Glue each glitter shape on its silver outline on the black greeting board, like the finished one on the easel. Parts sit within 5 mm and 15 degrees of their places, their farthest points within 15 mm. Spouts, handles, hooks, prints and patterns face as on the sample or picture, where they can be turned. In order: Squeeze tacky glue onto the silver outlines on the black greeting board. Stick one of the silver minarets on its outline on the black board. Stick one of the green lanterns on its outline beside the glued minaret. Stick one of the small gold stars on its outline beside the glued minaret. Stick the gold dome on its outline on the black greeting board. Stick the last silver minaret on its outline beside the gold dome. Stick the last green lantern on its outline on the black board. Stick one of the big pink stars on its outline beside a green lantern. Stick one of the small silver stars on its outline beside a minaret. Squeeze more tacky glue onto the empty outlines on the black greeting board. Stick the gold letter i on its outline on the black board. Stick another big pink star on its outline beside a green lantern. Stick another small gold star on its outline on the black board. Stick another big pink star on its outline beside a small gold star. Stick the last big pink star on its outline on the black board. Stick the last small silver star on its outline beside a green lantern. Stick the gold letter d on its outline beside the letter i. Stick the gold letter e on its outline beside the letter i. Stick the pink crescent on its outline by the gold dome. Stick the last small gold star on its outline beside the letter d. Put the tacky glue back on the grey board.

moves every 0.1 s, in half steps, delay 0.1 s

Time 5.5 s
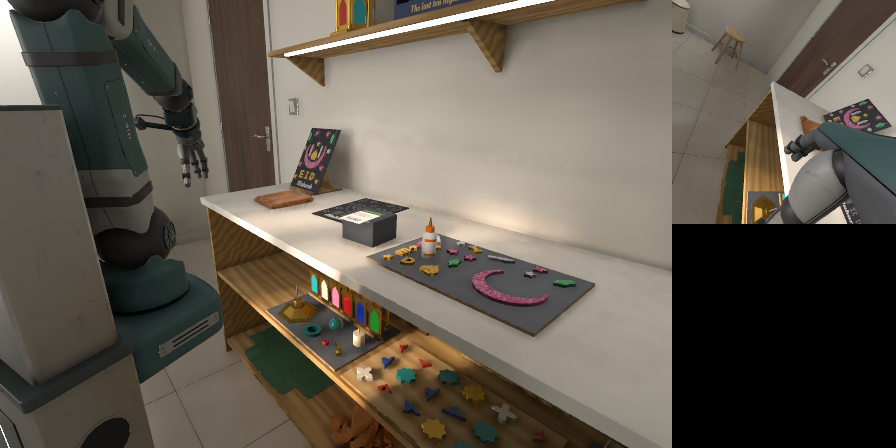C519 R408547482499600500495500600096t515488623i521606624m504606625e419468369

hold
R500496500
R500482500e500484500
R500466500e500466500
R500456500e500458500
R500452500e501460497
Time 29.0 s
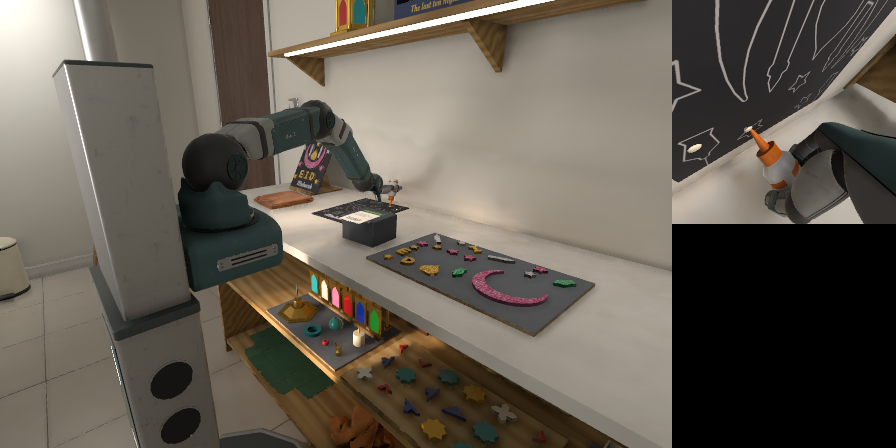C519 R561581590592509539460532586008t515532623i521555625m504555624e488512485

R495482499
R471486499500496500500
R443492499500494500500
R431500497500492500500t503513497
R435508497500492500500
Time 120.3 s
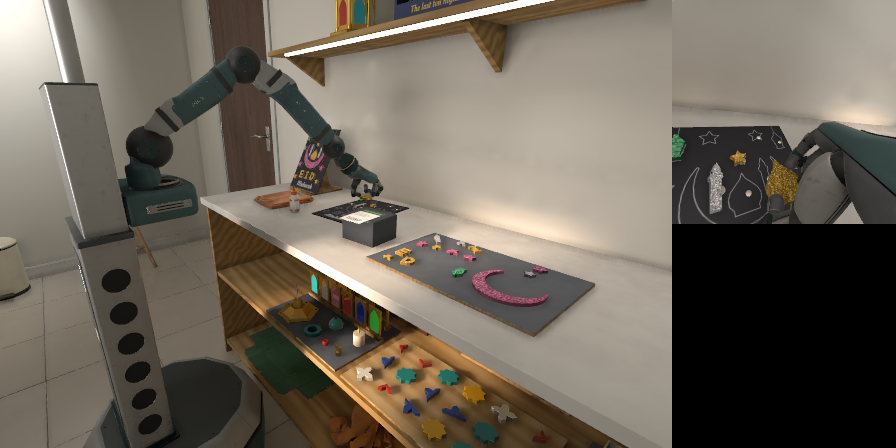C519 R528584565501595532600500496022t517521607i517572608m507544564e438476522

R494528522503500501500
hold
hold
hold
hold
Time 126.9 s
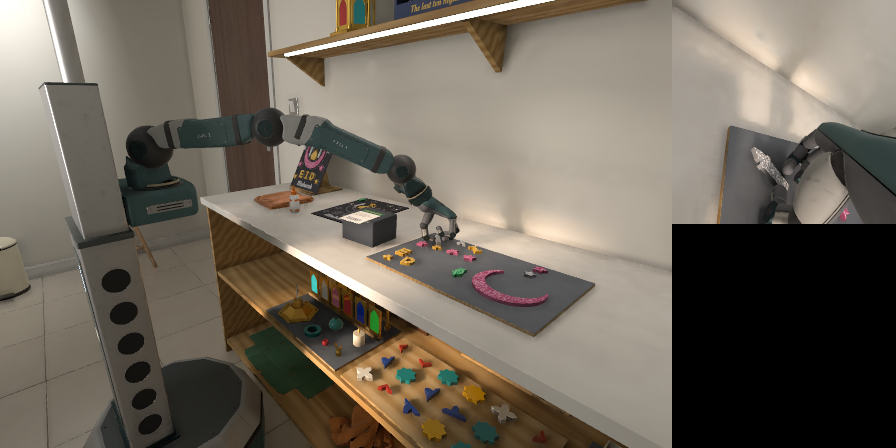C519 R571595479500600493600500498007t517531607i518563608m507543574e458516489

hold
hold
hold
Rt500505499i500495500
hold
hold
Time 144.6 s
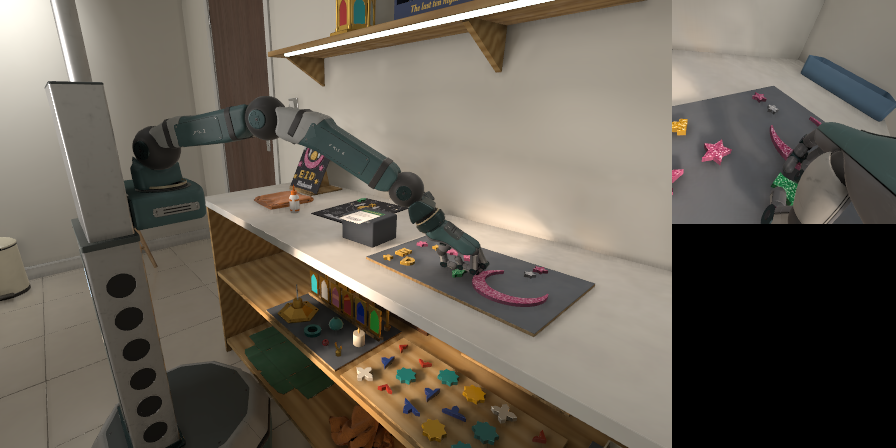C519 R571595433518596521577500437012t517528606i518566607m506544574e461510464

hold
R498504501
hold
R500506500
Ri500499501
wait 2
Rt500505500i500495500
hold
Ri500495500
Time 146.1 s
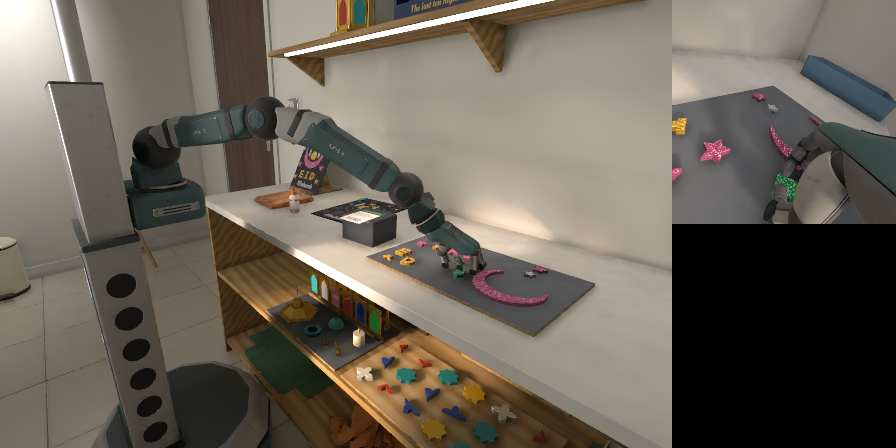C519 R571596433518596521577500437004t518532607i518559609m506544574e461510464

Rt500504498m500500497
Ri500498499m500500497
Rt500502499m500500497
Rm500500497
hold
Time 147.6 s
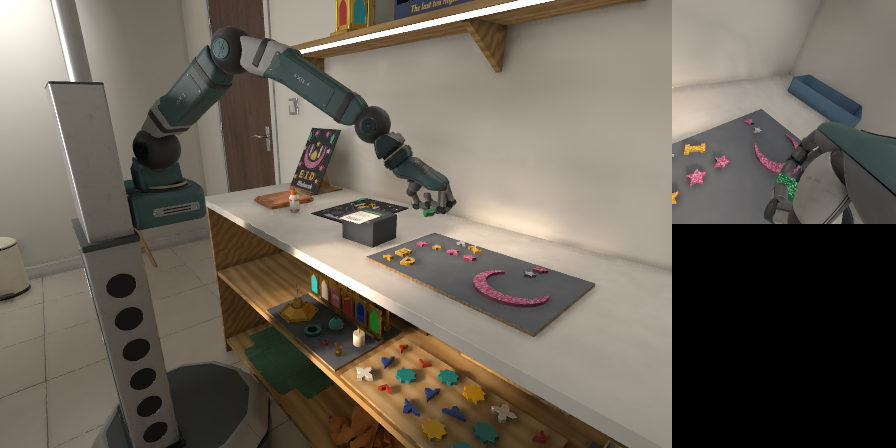C519 R552559439519596521577499436004t518533606i518559608m506544568e444473469

R458438516m500501498
R469456511m500501498
R481472507i501496498
Rt500501499i501497498m500499500
Rm500499502
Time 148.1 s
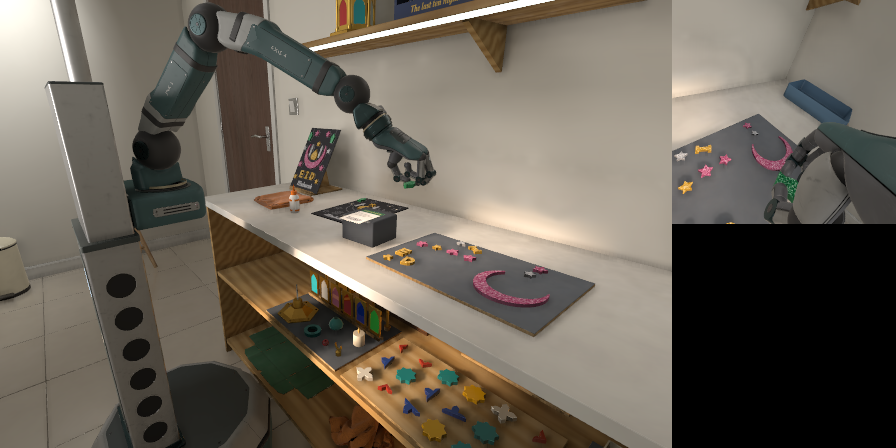C519 R542546442518596521577500436004t518533606i518559608m506545565e433461474

Ri500497498
Rm500500502
B500500502
B499500508
B499500516
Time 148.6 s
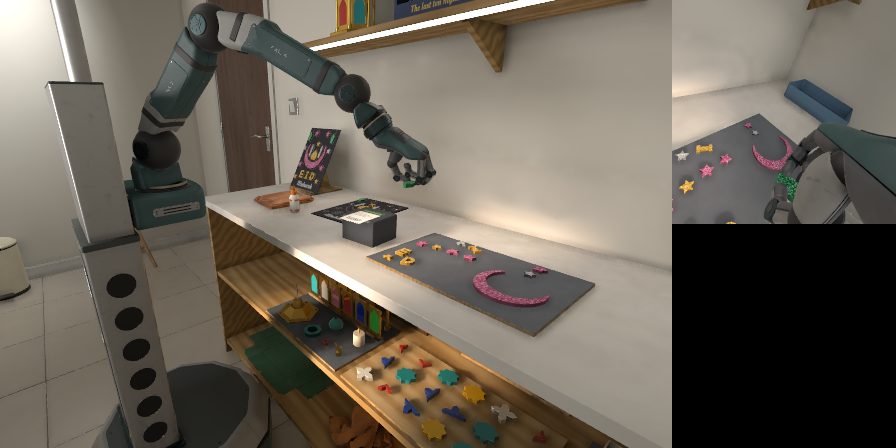C519 R543546443518596521577500437004t518533606i518559608m506544567e432461474

B498500525
R499500503 B497500533
B496500540
B496500547
B496500554
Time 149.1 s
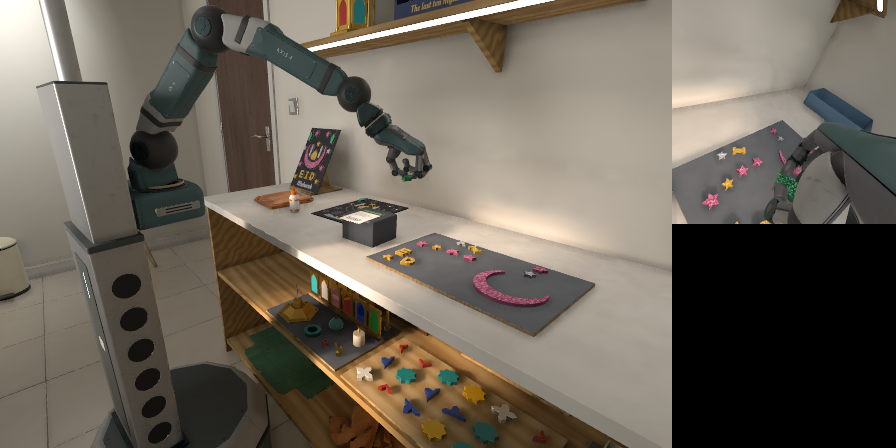C519 R545546463515596523584500446004t518533606i518559608m506544567e432461479

R501500502 B495500560
B494500565
B494500571
B494500575
R499500503 B493499578
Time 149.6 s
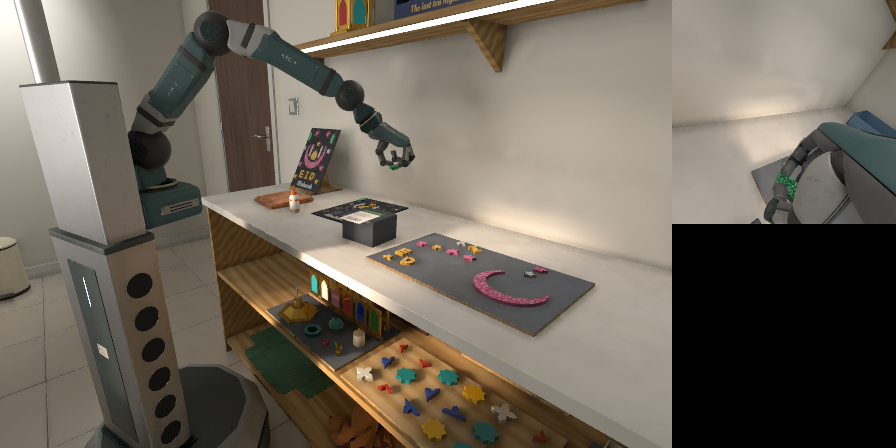C519 R542546504509596526595500468004t518533606i518559608m506544567e429461492

B493499580
B493499580
B493499580
B493499581
B493499580
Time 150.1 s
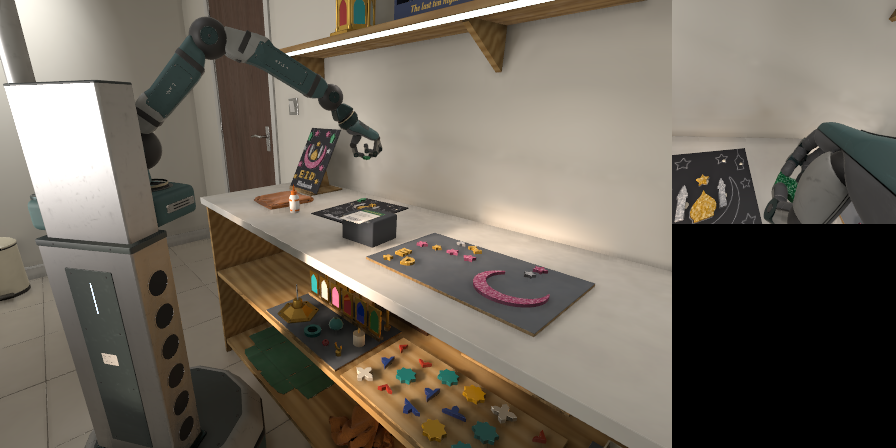C519 R525546552500596528600500499004t518533606i518559608m506544567e420461506

B493499579
B493499576
B494499572
B495499567
R500500500 B495500562
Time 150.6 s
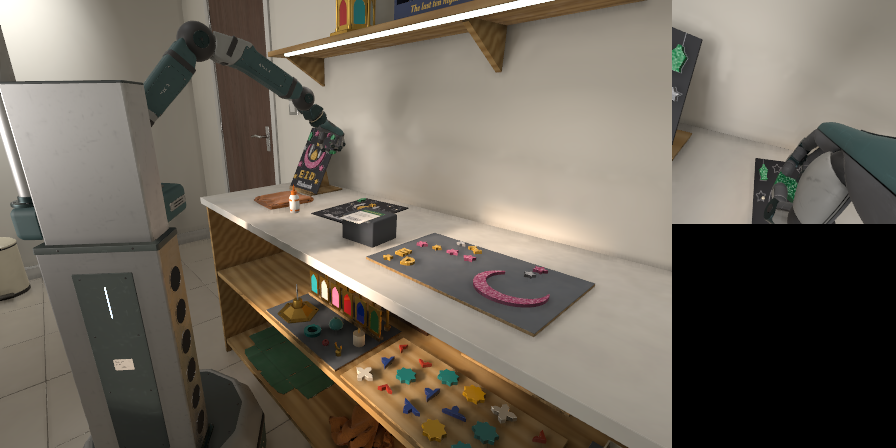C519 R495546591492596527596500528004t518533606i518559608m506544567e409461517

B495500556
B496500551
R500498500 B496500544
B497500536
R502500499 B498500528
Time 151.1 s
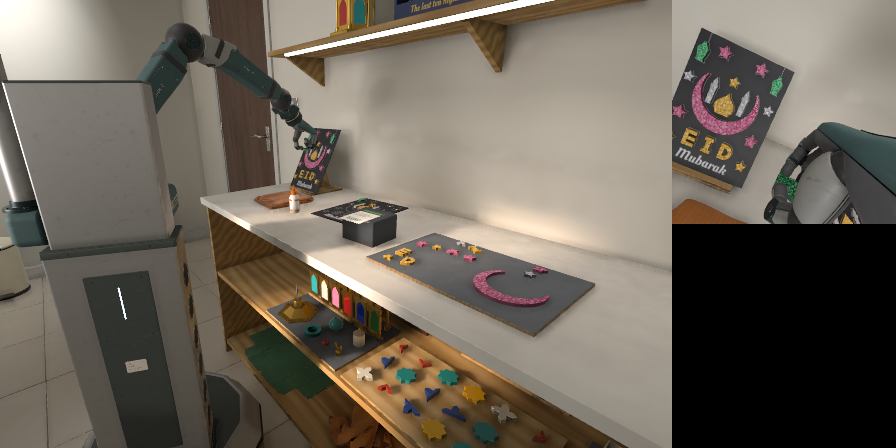C519 R470546611487596525589500546004t518533606i518559608m506544567e399461522

B499500520
B499500512
R502500499 B498500504
B493500500
B485500499
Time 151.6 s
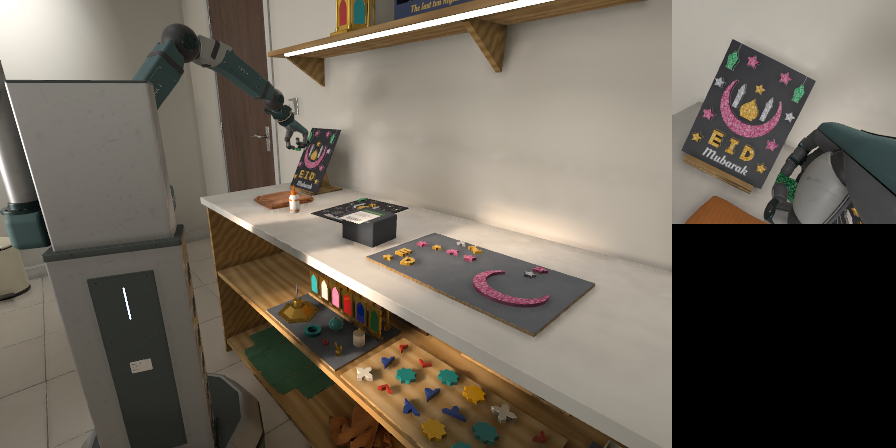C519 R463546616486596524586500550004t518533606i518559608m506544567e396461523

B475500500
B466500499
B457500499
B450500499
B444500500
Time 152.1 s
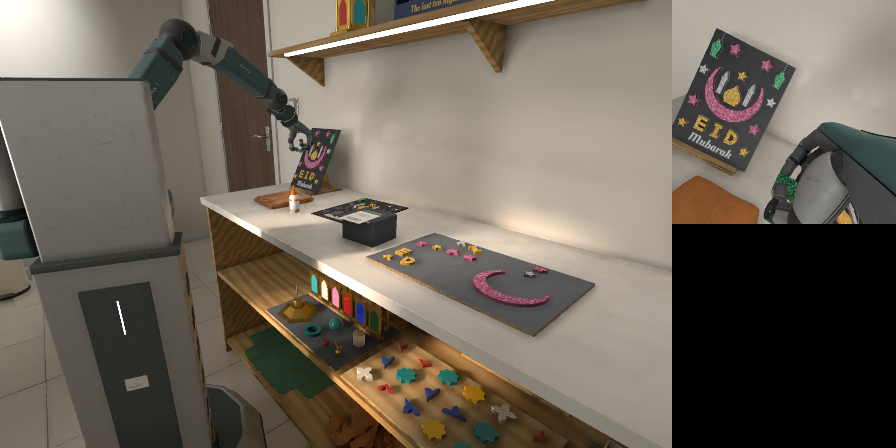C519 R468546599486596524586500551004t518533606i518559608m506544567e400461509

B439500500
B435500501
B433500501
B432500501
B433500500
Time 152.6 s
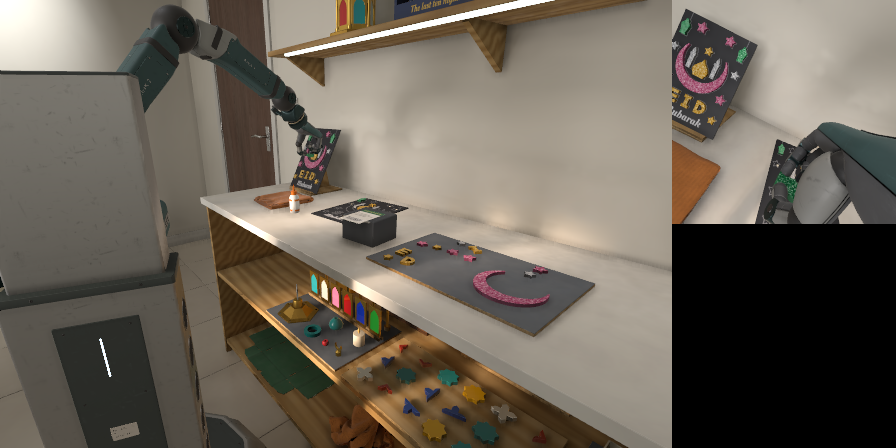C519 R479546566486596524586500551004t518533606i518559608m506544567e411461477

B435500501
B439500501
B443500501
B449500500
B456500500
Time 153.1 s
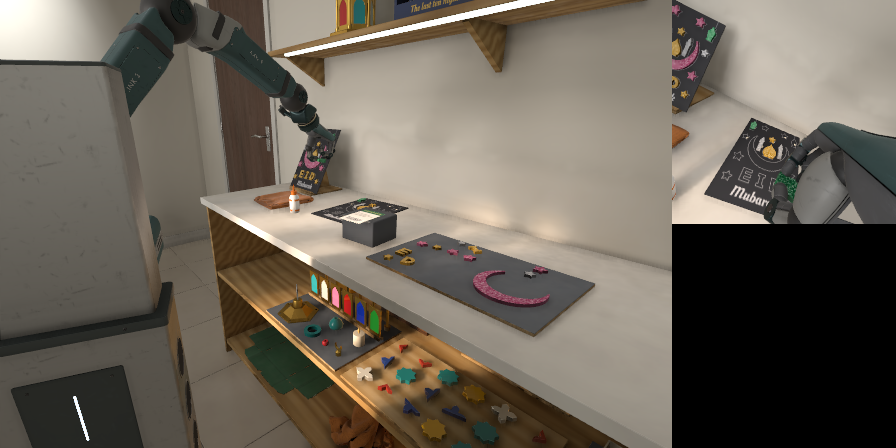C519 R489546534486596524586500551004t518533606i518559608m506544567e422461444

B465500500
B473500501
B482500500
hold
B500500497
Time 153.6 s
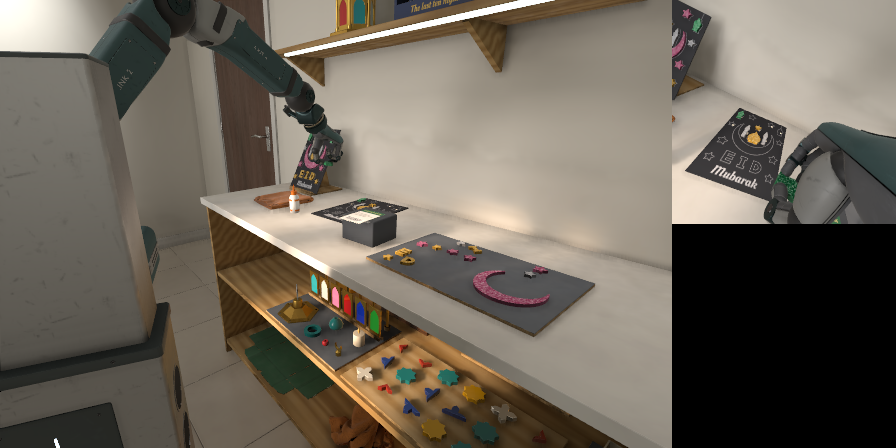C519 R494546519486596524586500551004t518533606i518559608m506544567e427461427

B504500491
B507500482
B510500473
R500500500 B513499465
B516499458
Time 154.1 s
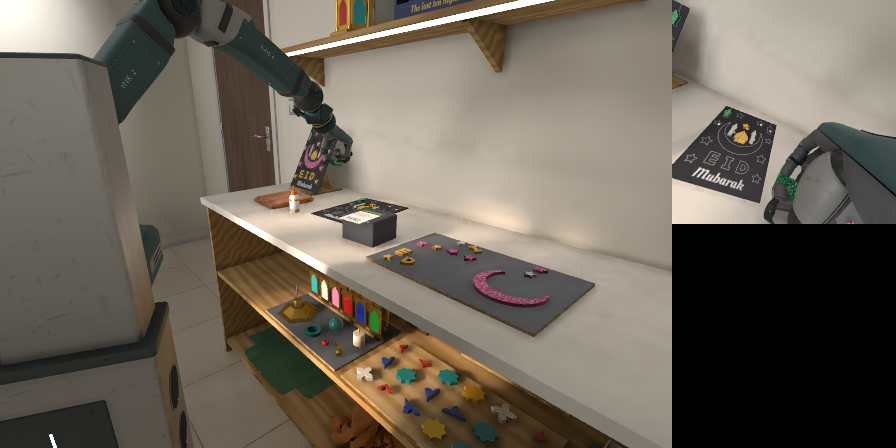C519 R503546516487596525589500545004t518533606i518559608m506544567e429461427

R502500499 B519499452
B521499446
R502500499 B523499439
B525498433
B526498428
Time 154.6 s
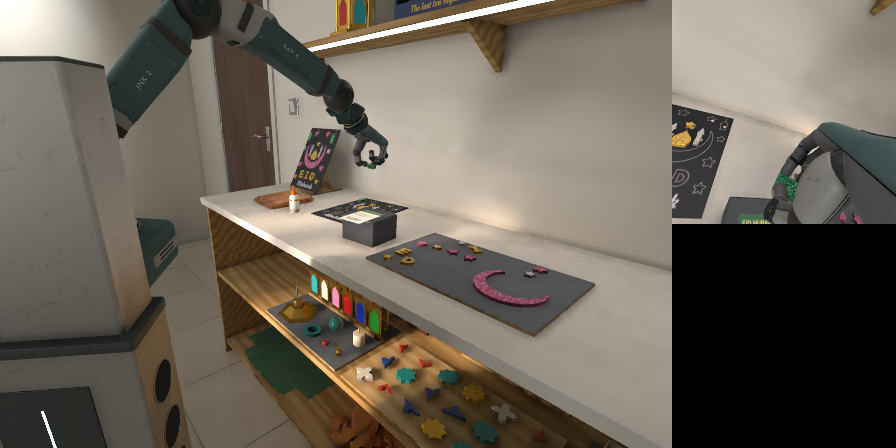C519 R528546502493596527597500526004t518533606i518559608m506544567e437461430

R501500502500500500500 B528498426
B529498424
B530498421
B530497420
R501500497 B530497419
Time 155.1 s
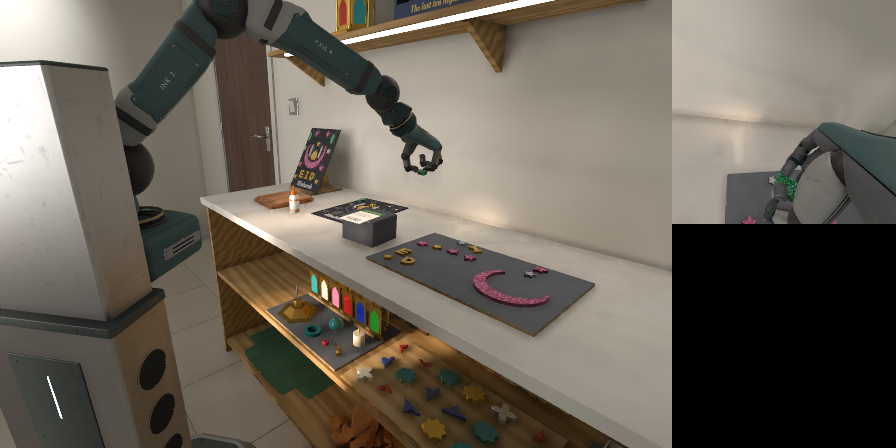C519 R558546474501596528600500496004t518533606i518559608m506544567e450461432

B529497422
B529497424
B529498425
B527498429
B526498431
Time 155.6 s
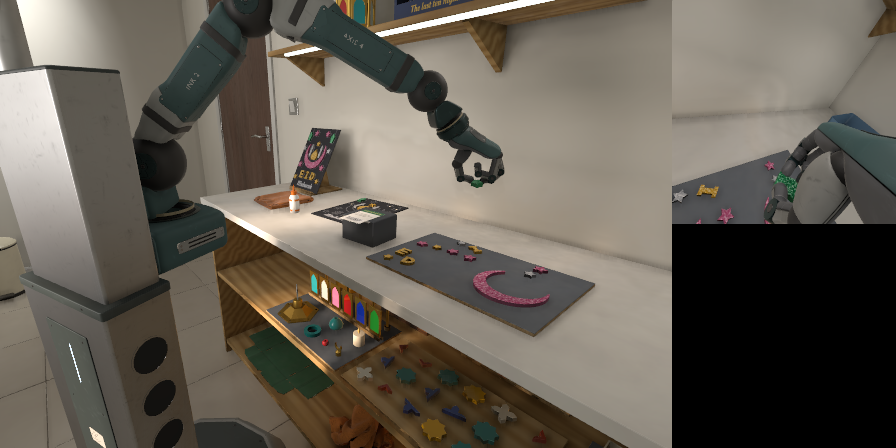C519 R579546438509596526594500466004t518533606i518559608m506544567e463461430

B524498435
R500500500 B522498441
B519498448
B517498455
R500500500 B514499462
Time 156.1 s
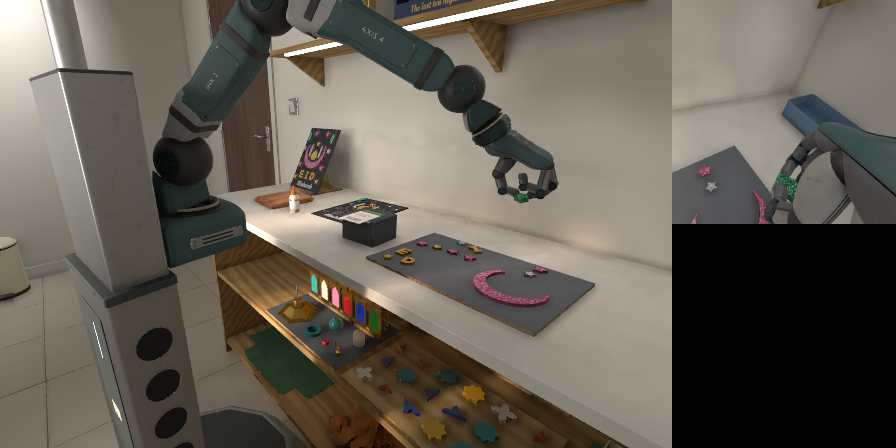C519 R587546407515596523584500446004t518533606i518559608m506544567e473461425

B511499469
R498498501 B508499476
B506499483
R499500503 B503499492
hold
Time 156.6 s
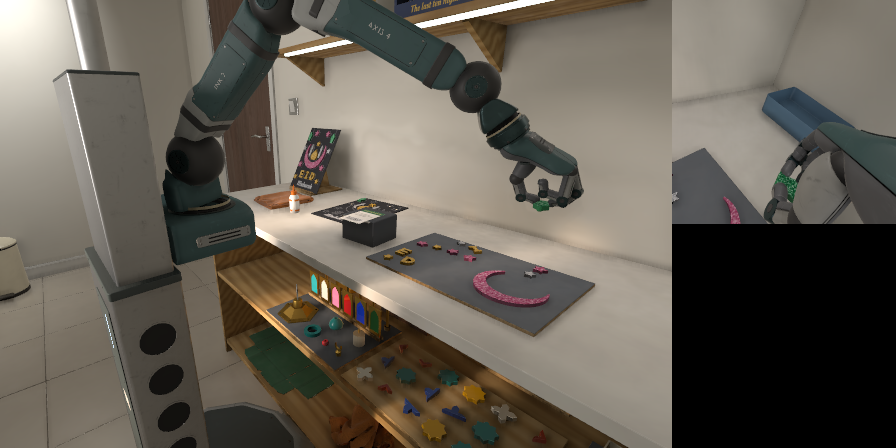C519 R588546394517596522579500438004t518533606i518559608m506544567e477461423

hold
hold
hold
hold
hold
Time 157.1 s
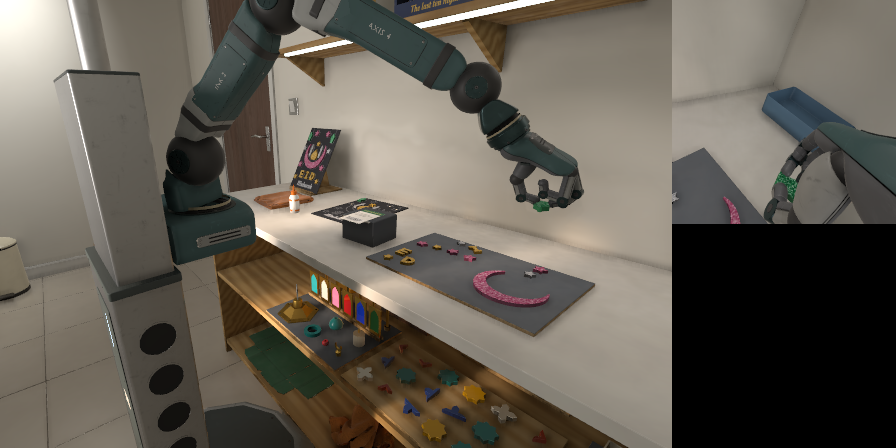C519 R588546395517596522579500438004t518533606i518559608m506544567e477461423

R498480513500496500500 B500500500
R494464534498492501500
R486476571494482501500
R481502605492472502500
R480520619490468503500
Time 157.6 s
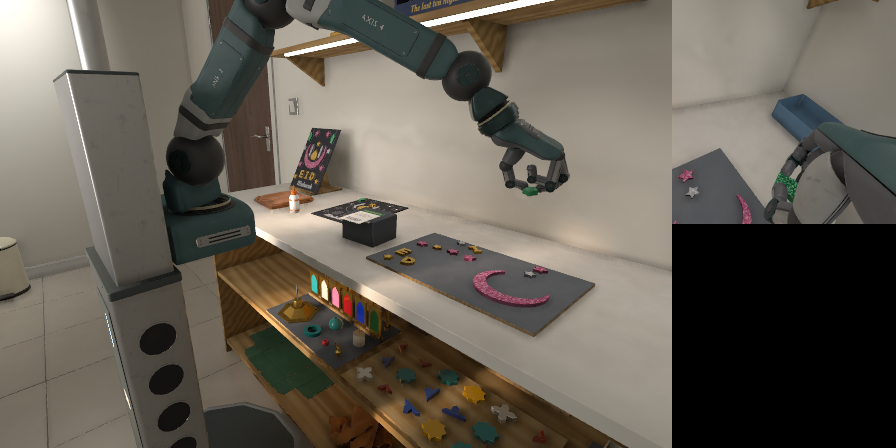C519 R586542405514597520585499447004t518533606i518559608m506544567e474458426

R479528622489466502500
R478530623489464502500
R479532624489464502500t499501499i501496498
R480532623491464501500t499502499m500500499
R480532623491464501500i501495498
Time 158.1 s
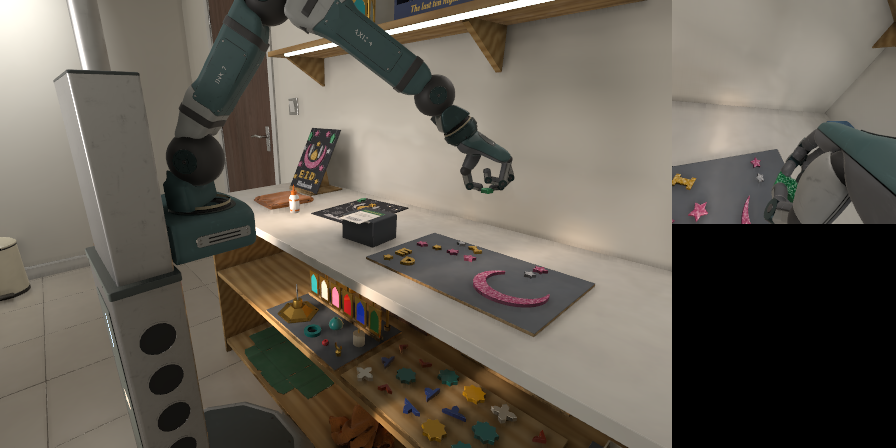C519 R580550437507599513597496477004t518533606i518559608m506544567e471455436

R480532626490464499500m500501498
R479532624490464499500
R479532624490464499500
R477532625490464499500m500500499
R477532625490464499500
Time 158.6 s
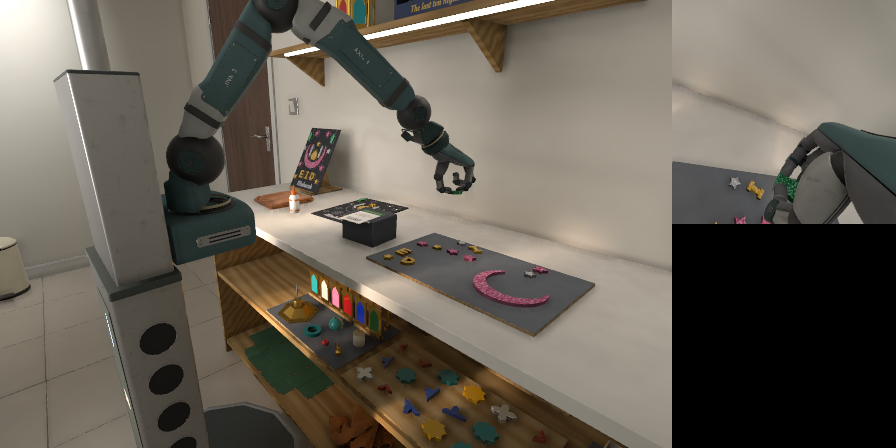C519 R574559470505600505599495512004t518533607i518559608m506545565e472456446

R477532625492464498500
R477532625491464496500
R477532625491464496500
R476532624491466496500
R476532624492466495500
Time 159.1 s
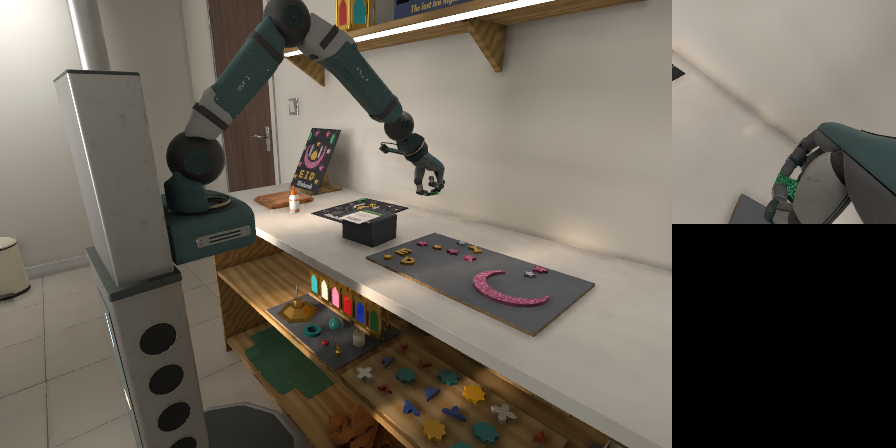C519 R568568502507600497589496546004t518533607i518559608m506545565e476461459

R476532624492466495500
R476532624492466495500
R476532624491466493500
R475532622491468493500
R475532622493468492500
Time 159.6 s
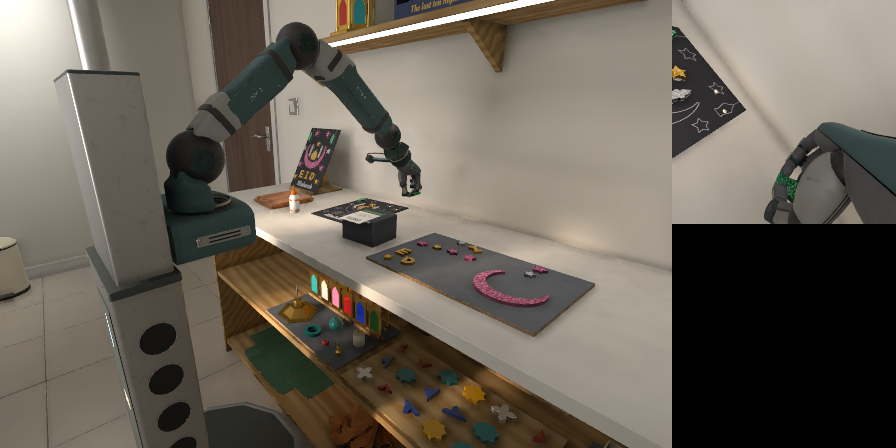C519 R562576535514599491569497572004t518533607i518559608m506545565e480471474

R475532622493470492500
R474532620493470492500
R475532618493472492500
R478532604494476494500
R483530585496480493500
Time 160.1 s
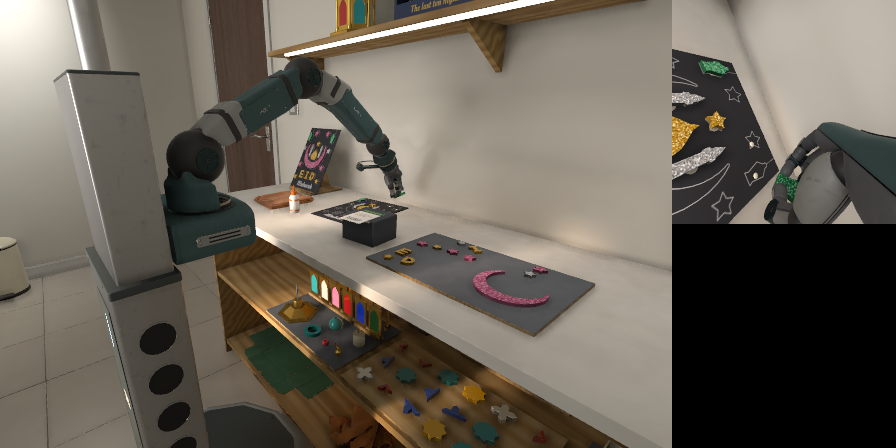C519 R556585567522597489546500589004t518533607i518559608m506545565e481487491

R486530559499486494500
R492530537501492497500
R495520519500496500500i501496498
Rt499501499i500497498m500500501
Rm500500502
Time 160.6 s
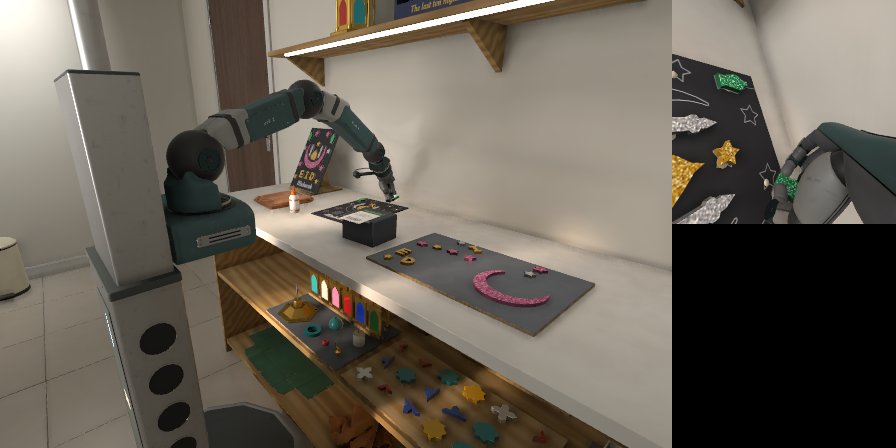C519 R554592579526596489537500593004t518533607i518559608m506545565e481499498

R499498498502500499500
Rt500501499m500499502
hold
R502502499
R502506499
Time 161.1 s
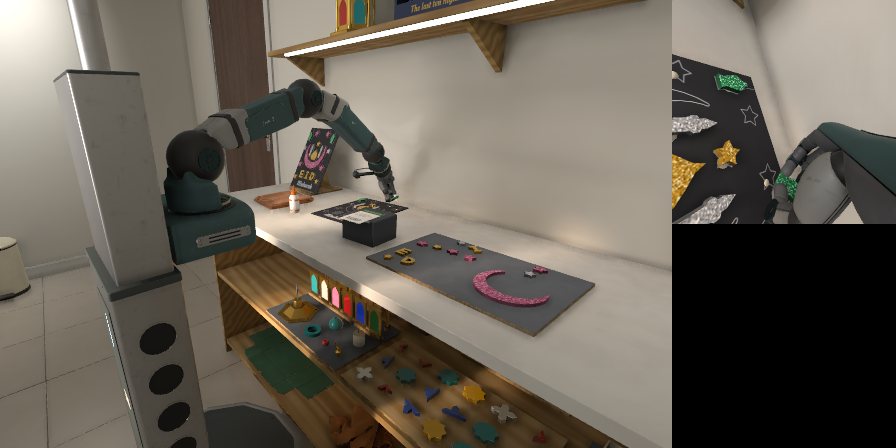C519 R554592579527596490537500593004t517533607i518559608m506544567e481499498

R502512499498500501500
R502516499
R500516500
R500512500
R500510500
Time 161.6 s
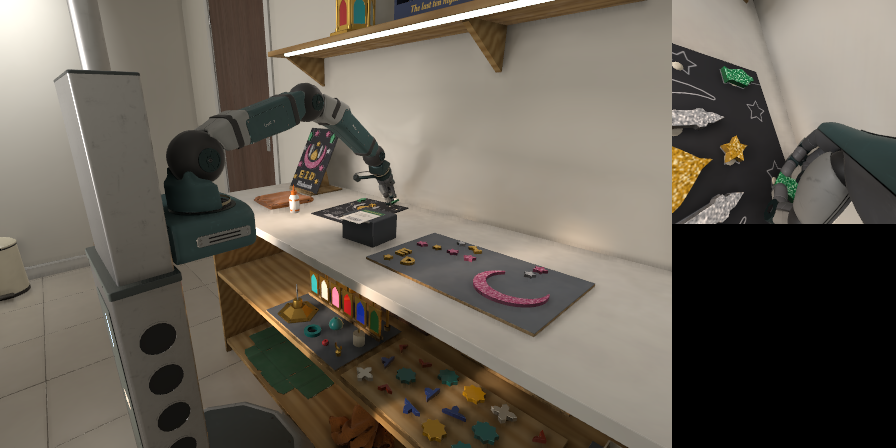C519 R554595579526596489537501593004t517533607i518559608m506543567e481501499

hold
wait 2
Rt500501500i500499500
Rt500499500i500501500
Rt500496501i500503500
Rt500494501i500506500
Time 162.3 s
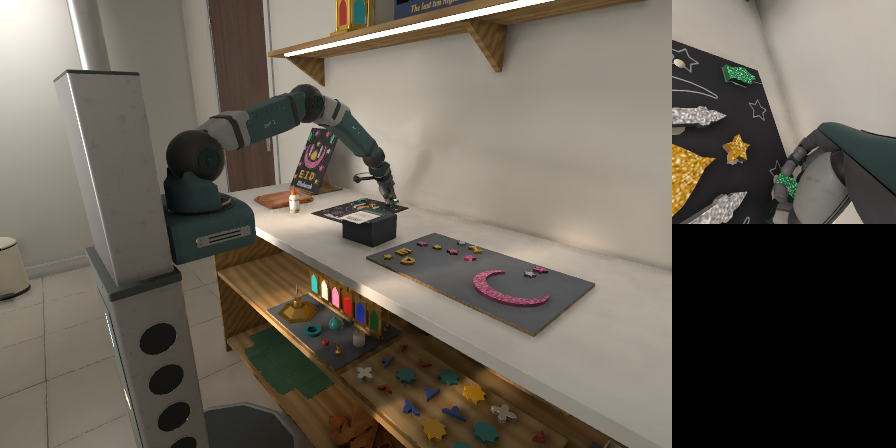C519 R554596579526596489537501593004t517532607i518560608m506543567e482502499

Rt500493500i499508500m500500503
Rt500497499i499505500m500500505
Rm500500505
Rm500500504
Rt500501500
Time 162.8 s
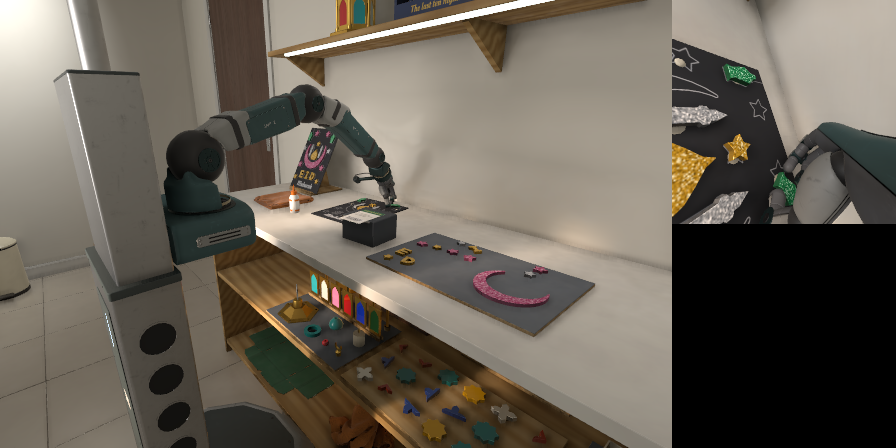C519 R555596579526596489537501593014t517526606i517567608m506543573e482502499

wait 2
R501500497
R500500493
R498500489500502500500
R497500488
R495500487
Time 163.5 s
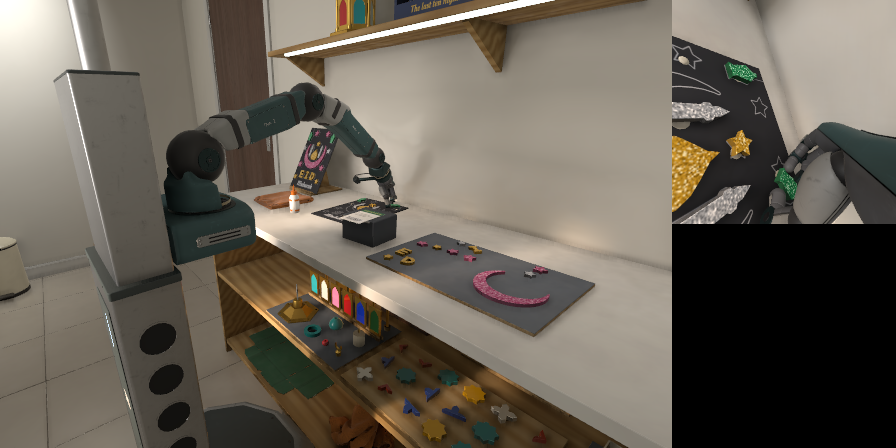C519 R554597577526596489538500593013t518527606i517567608m506543574e482501499

R492500486
R493500488
R493500488
R495500487
R496500486500502500500
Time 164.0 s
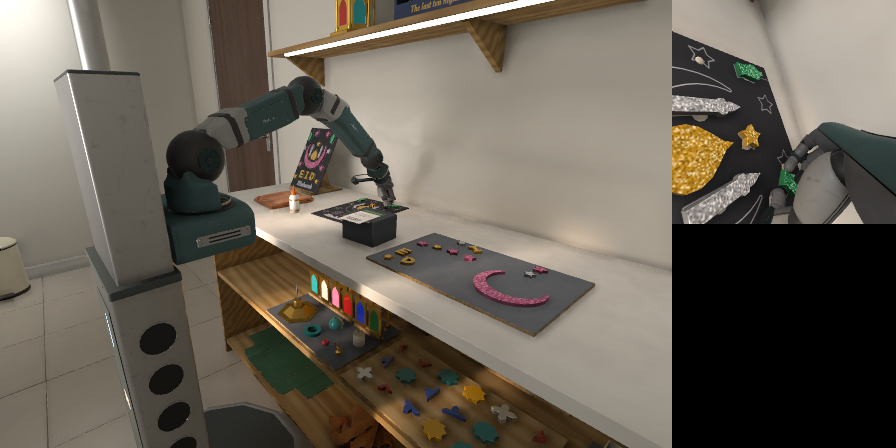C519 R552597573526596489538500593014t517527606i517567608m506543574e481497497

R498500485
R501500486500502500500
R502498487
R501500486500502500500
R502500485
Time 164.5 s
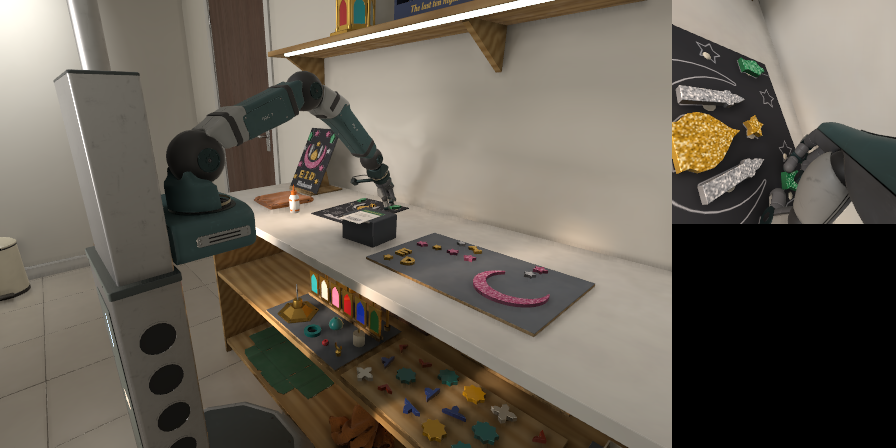C519 R552597570526596489539500592014t518527606i517567608m506543574e481494496

R505500485500502500500
R504500488
R503500493
R502500496
hold
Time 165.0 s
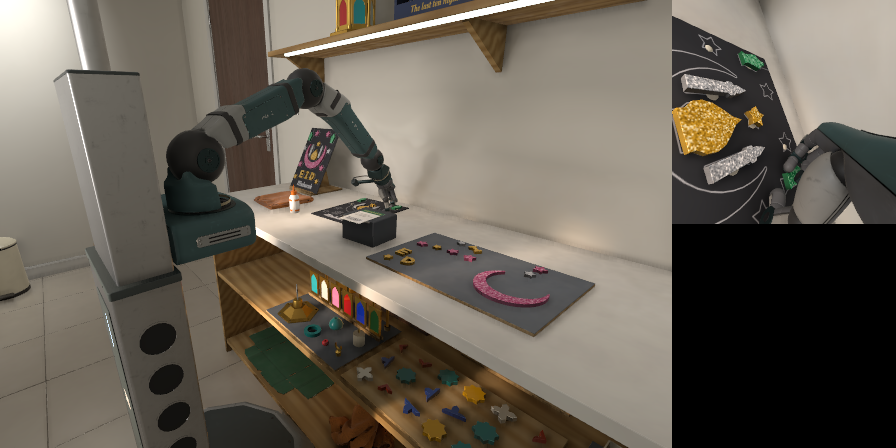C519 R553597567526596488540500592014t517527606i517567608m506543574e481493494

hold
hold
hold
R507484500500502500500
R514472501
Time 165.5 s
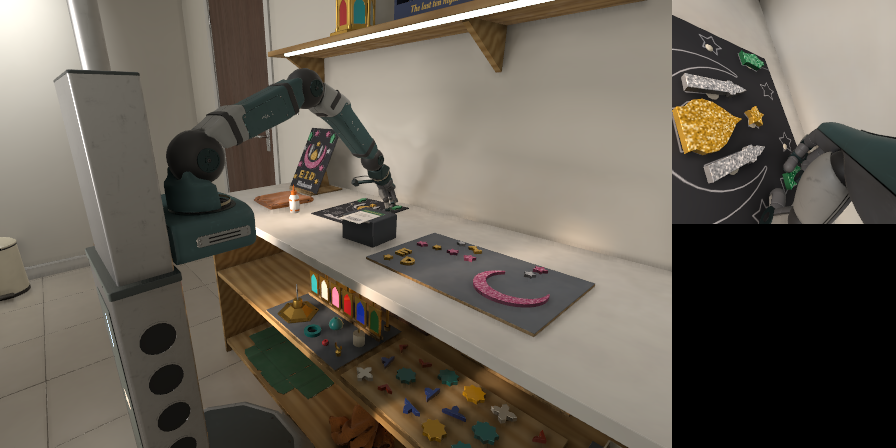C519 R553597567526596488540500591014t518527606i517567608m506543574e481493494

R523480500500502500500
R527496498500504500500
R519502500
hold
hold
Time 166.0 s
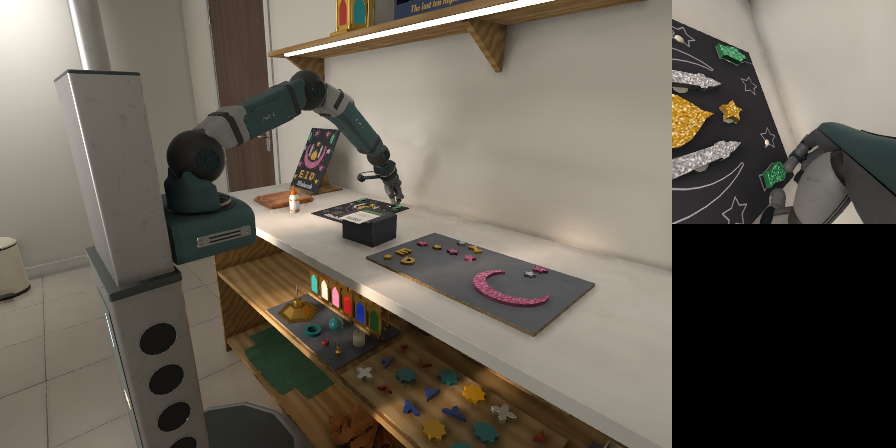C519 R558593567526596488543500590014t517527606i517567608m506543574e483494494

hold
R515496505503508505500
R528492509505514509500
R529500510504516511500
R524510509505514509500
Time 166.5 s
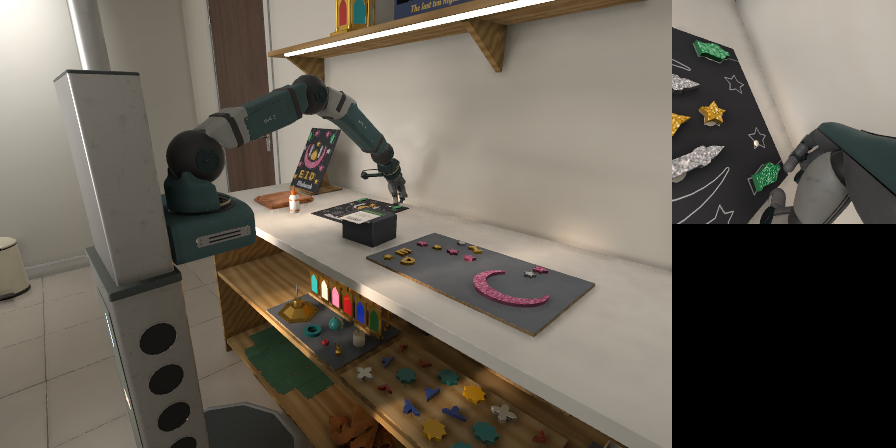C519 R562592568520597488549500587014t517527606i517567608m506543574e484496494

R515510505
R504504500501502502500
hold
hold
R499506503
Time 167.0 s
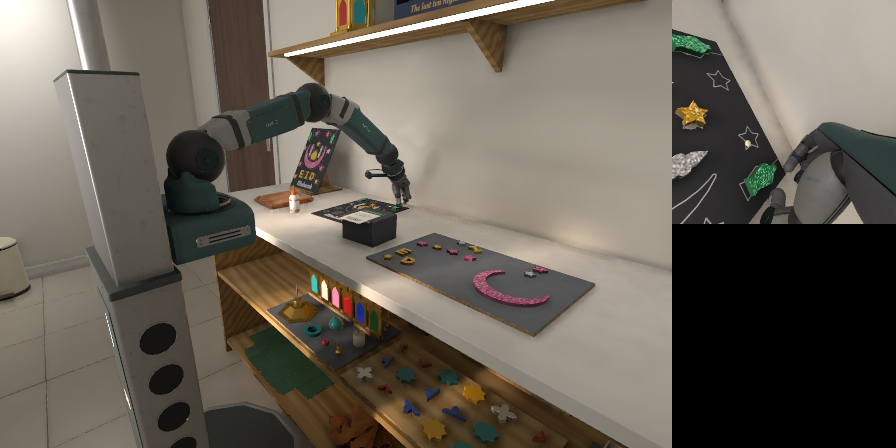C519 R564594569517598489553500585014t517527606i517567608m506543574e486501494

R499512505
R498514504
R498510501
R497506499
R496502498
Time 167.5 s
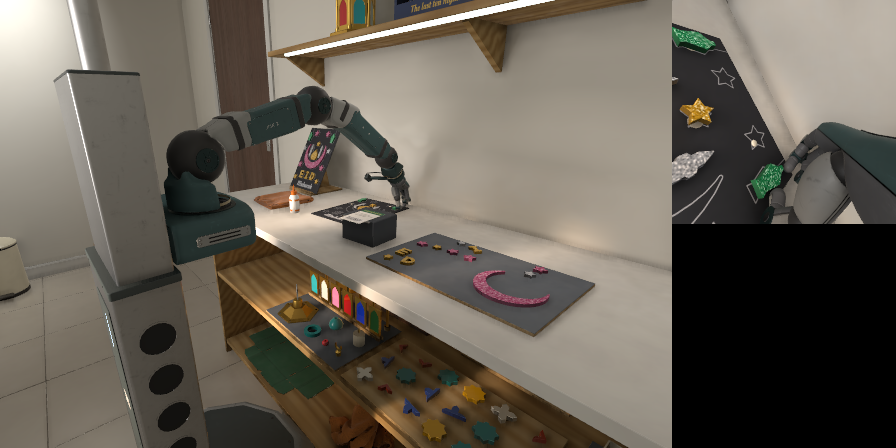C519 R564597569517598489553500585014t517527606i517567608m506543574e486503495

R495500499
R493498497
R495500499
R496500498499498498500
hold
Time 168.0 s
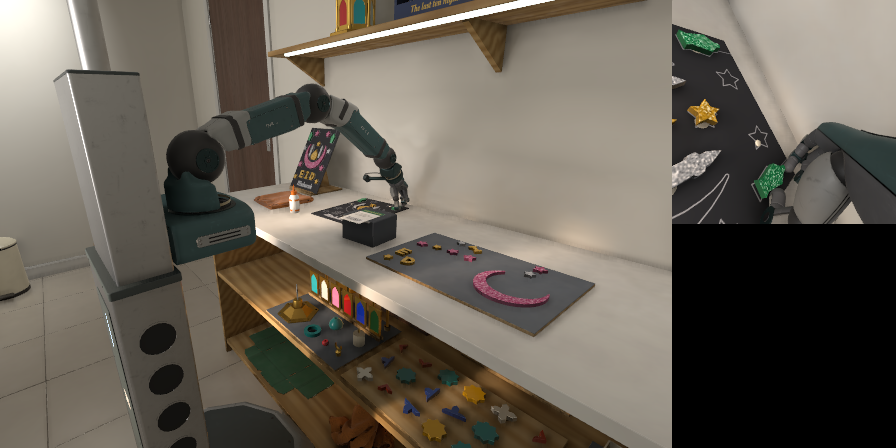C519 R563597569517598489553500585014t517527606i517567608m506543574e486502495

R499500498500500500500
R500500500
hold
R499496498
R501476490500502500500
R505454476501506502500
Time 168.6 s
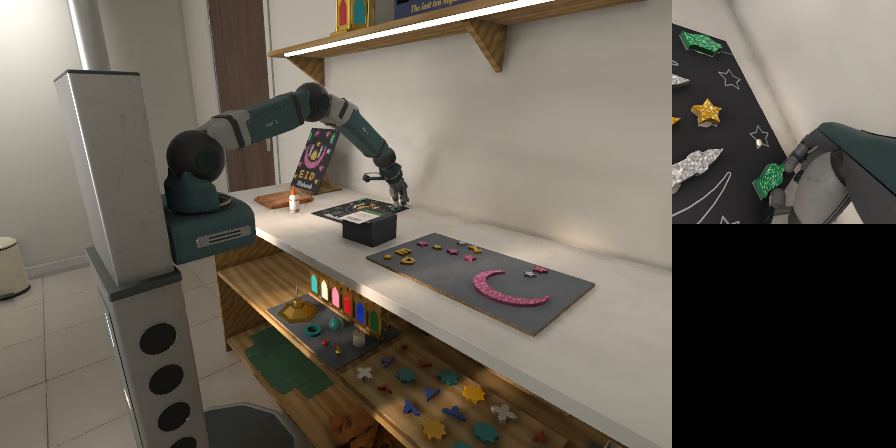C519 R562596568517598489552500585014t517527606i517567608m506543574e486501495

R511454440504514502500
R517466404505520504500
R520478386503524505500
R523484382503526505500
R523490379503526505500
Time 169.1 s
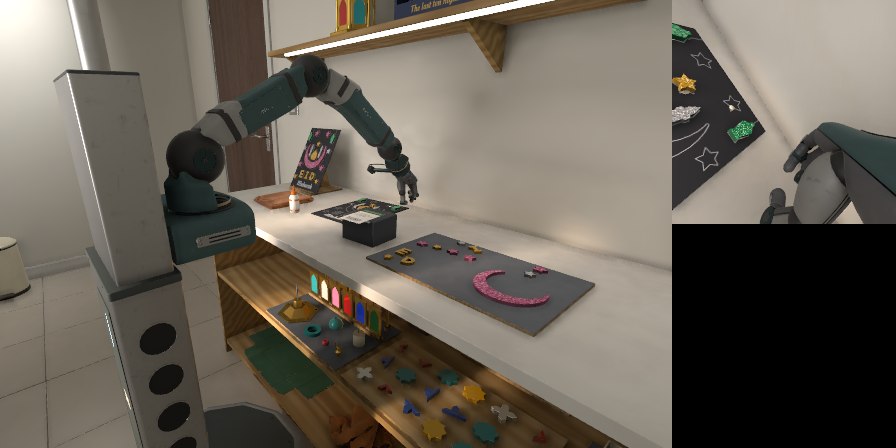C519 R566587547512599490566499575014t517527606i517567608m506543574e485486485

R523492379505528504500
R523494379505528504500
R522496377503528505500
R522498377505530504500
R522500377505530504500
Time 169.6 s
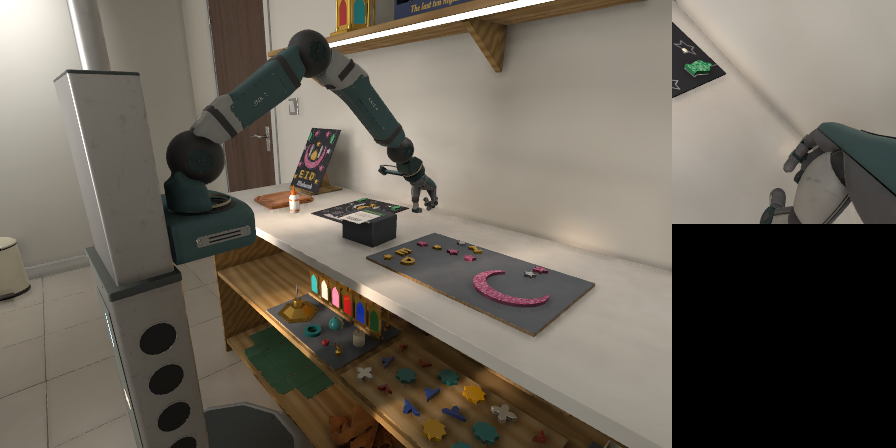C519 R571585514506600493583499555014t517527606i517567608m506543574e486475470

R524502376505530504500
R524504376505530504500
R522504377505530504500
R522504377505530501500
R522506377505530501500
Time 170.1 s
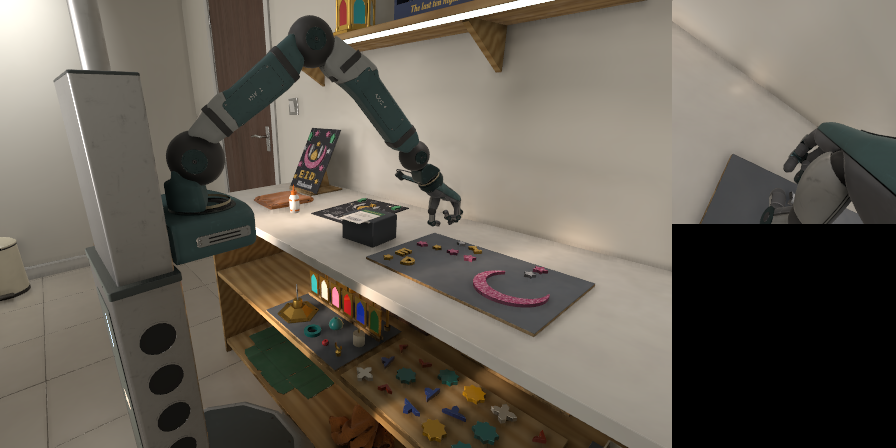C519 R577586482501600498596499529014t517527606i517567608m506543574e488472457

R522508380505530501500
R519512391504528502500
R514514410504522502500
R510520438503516501500
R505522462500508500500
